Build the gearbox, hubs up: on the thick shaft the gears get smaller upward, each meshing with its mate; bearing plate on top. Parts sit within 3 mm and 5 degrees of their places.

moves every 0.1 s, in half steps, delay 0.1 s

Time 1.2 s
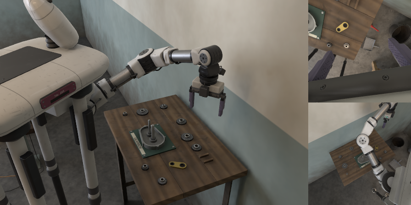C533 R548660481500600499586499448110e490632544

hold
B496503500
B485511500
B473520500
B467524500
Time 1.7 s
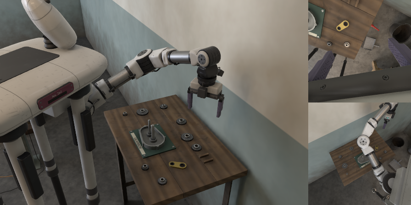C533 R544660479500600499586500448110e487632543

B470522500
B481514500
hold
hold
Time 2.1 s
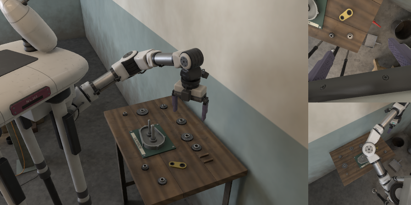C533 R530659473501600500586499448110e474632537

hold
hold
hold
hold
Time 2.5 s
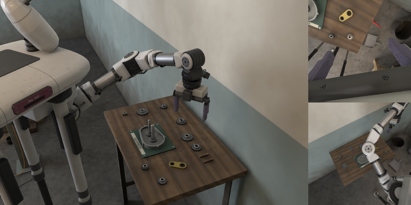C533 R531660474500600499586499448110e474632538

hold
hold
hold
R483514524500498500460
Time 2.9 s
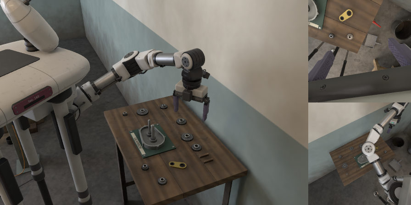C533 R531660474500600499586499448110e474632538

R467530551500494500460
R453540572500490500460
R448544579500488500460
R445546581500488500460
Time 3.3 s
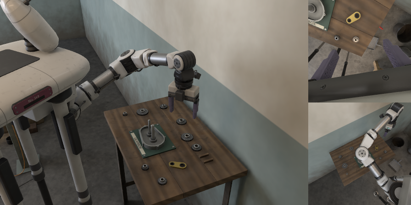C533 R524666485501600500588499453083e469634549

R444548583500488503462
R445548584500486503500
R447548583500484500500e421512571
R445546581500484500500e410498564
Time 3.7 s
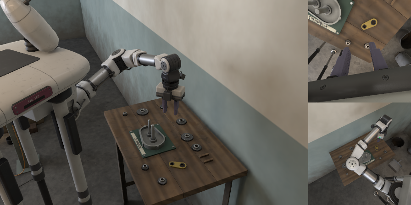C533 R512677503501600500592499462038e455640567

R444546583500484503500e411506558
R445548584500484503500e414524556
R445550584501482502500
R445548584500482500500
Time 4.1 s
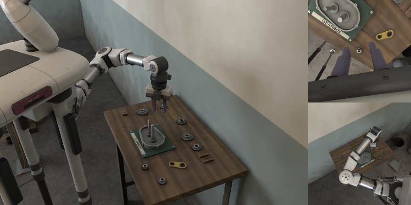C533 R500687521500600499596500474038e436643580

R445546581500482500500
R445548581501482502500
R445548584501482502500
R445548584500484500500
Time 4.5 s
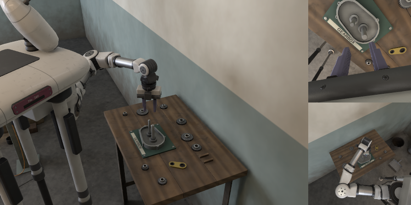C533 R488697539500600500599500487038e416650588

R445548581500484500500
R445548581500482500500
R445548581501482502500
R445548581501484502500
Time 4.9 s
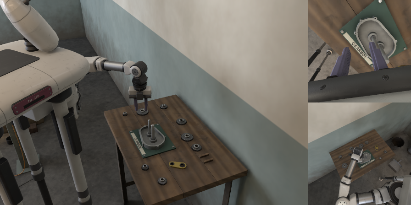C533 R477708557501600499600499500038e395657590

R445550581501484502500
R445550584500484500500
R447548583500486500500
R447548583500486500500e434534482
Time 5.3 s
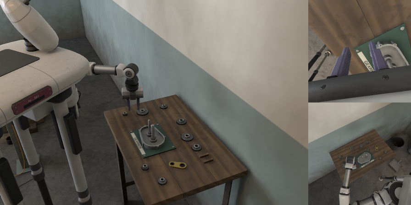C533 R465718574500600499599500512038e377664588

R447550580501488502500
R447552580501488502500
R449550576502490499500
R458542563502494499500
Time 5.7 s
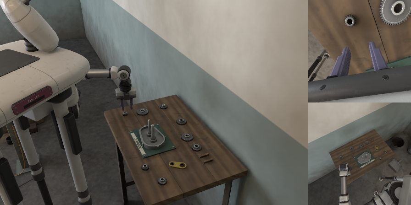C533 R453729592500600500598500521038e364670584

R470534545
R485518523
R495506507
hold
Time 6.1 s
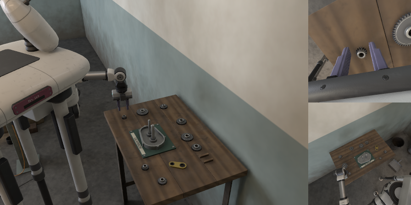C533 R448735600500600500598500522038e359673581

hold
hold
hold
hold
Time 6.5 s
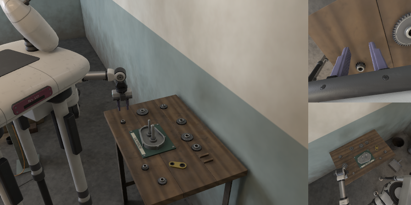C533 R448735600500600500598500522038e359673581

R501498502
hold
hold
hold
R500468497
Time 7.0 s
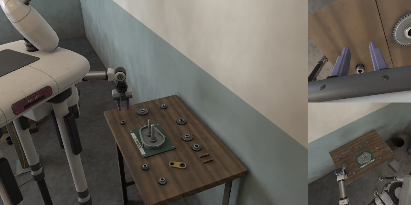C533 R448735600500600500598500522038e359673581

R502432493
R507414471
R512416449498500501500e508466504
R513434443e508474504
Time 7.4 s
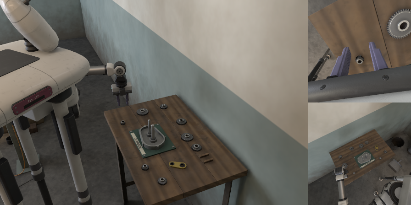C533 R449723597501600500598499522038e359667581

R510456453
R507480474
R501494492
R500500500
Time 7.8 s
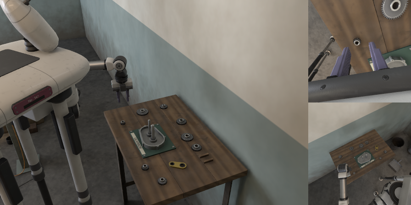C533 R451713588500600500598500522038e361662582

hold
hold
hold
R497524484500496500500
R492548468500492500500
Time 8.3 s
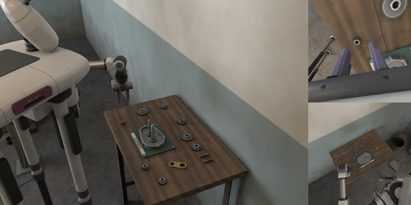C533 R451713588500600500598500522038e361662582

R489570462500480500500
R490580466500470500500
R493578472500470500500
R495564478500478500500
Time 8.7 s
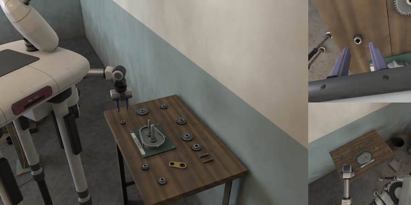C533 R449726581500600500594500535038e359669581

R498536488502488499500
hold
hold
hold
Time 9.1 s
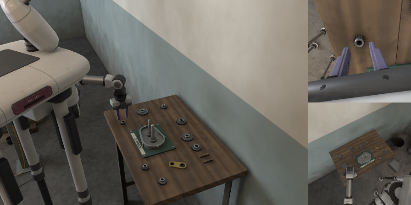C533 R449735578500600500589500545038e358673581

hold
hold
R498500501
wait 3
R500518500
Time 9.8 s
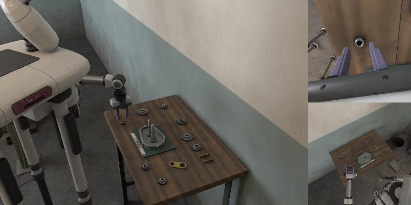C533 R448735578500600500589500545038e358673581

R500534500498500501500
R498536501
R500530500
R500518500
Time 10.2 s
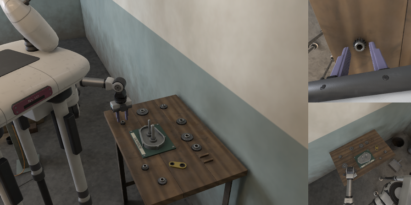C533 R448740578500600499589501545038e358675581

hold
hold
R500500500
R500500500500500500462
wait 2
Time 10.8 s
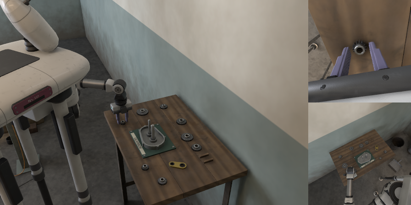C533 R448743578500600499589500545038e358676581

hold
hold
hold
R502496499e497504500
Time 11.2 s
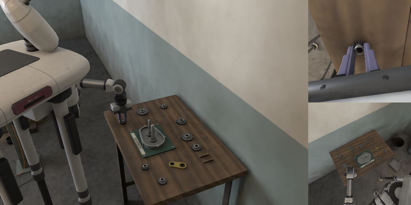C533 R448743578500600499589500545019e358676581

R505470493e504496502
R513440484
R529424469
R543420452500502500500
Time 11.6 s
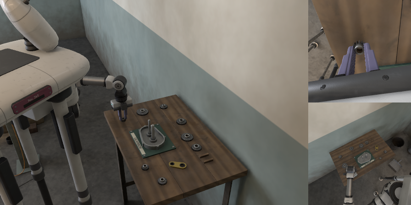C533 R450734576500600500589500545019e359674581

R553426441
R557434434500504500500
R561442432500506500500
R565448428
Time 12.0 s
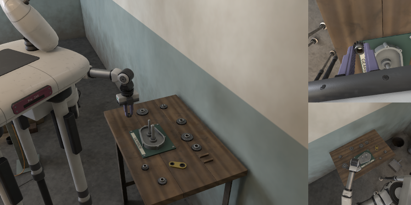C533 R462719563500600500590500543019e372666587

R565454425500504500500
R564462427500504500500
R554476440
R541490456499502498500
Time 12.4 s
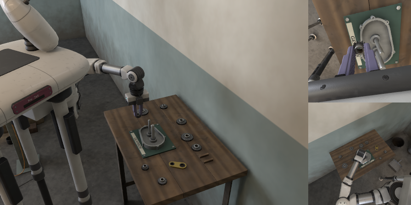C533 R475710547499600500592500540019e394659590

R522498477
R506500492
hold
hold
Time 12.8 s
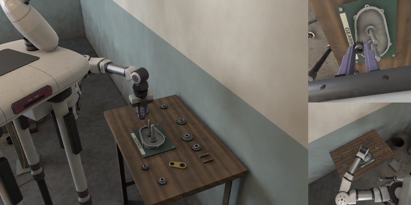C533 R479709543500600500592500540019e402657590

R525508508
R547514513
R545516510
R528512506
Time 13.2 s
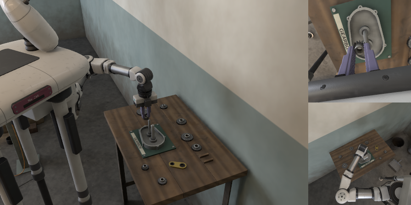C533 R486711544500600500592500540019e406658590

R511508504
R503508503
R500510500
R500510500
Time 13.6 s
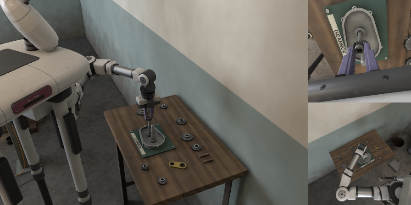C533 R488713545500600500592500540019e409659590

R500506500
hold
hold
R500522500
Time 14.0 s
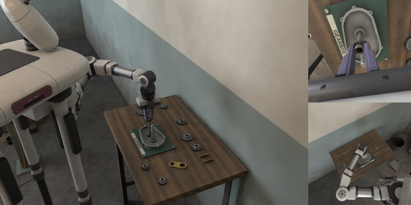C533 R488714545500600500592500540019e409660590

R500544500
R500556500500502500500e501536502
R500558500
R500554500500502500500
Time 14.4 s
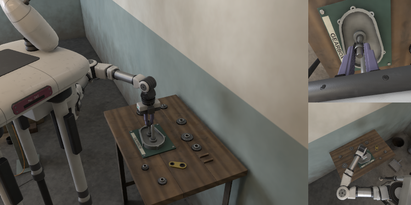C533 R488724545500600500592500539019e409664591

R500546500
R500536500
R499528498
R500514500
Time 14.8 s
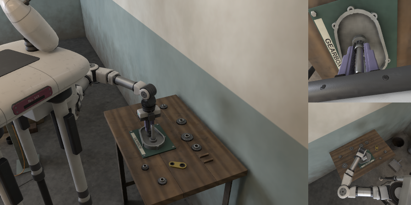C533 R488733545500600500592500538019e410669591

hold
hold
R500502500500500500527
hold
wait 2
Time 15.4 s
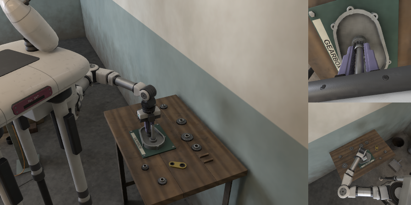C533 R488734545500600500592500538021e410670591

hold
hold
R500482500
R500452500
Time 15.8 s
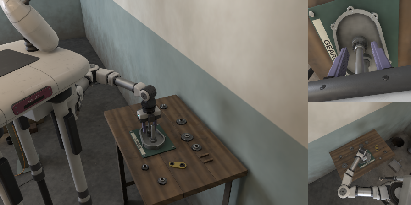C533 R488734545500600500592500538046e410670591

R497440518
R488450549
R482470579
R478492599
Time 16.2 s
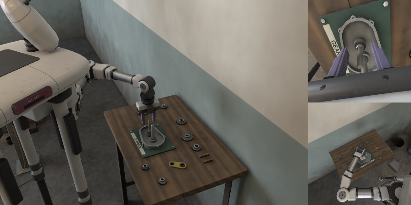C533 R487723552500600500592500538046e406665591

R475508608
R475518611500498500500
R477522610
R477526610500498500500e462520498
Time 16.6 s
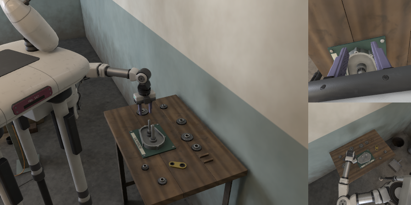C533 R481725575500600499592500539046e393665591

R475528608e472522497
R477532607501496502500
R481534593
R485532572
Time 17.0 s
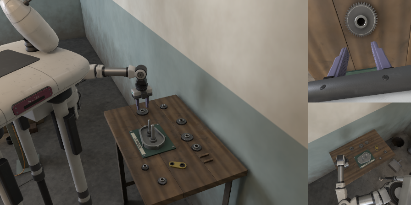C533 R476731598500600499591501541046e387669590

R489524543
R496510517
hold
hold
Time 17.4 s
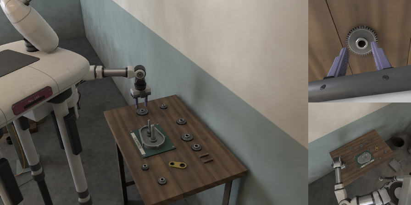C533 R474735606500600500591501541046e386671590

hold
hold
R502500499
hold
hold
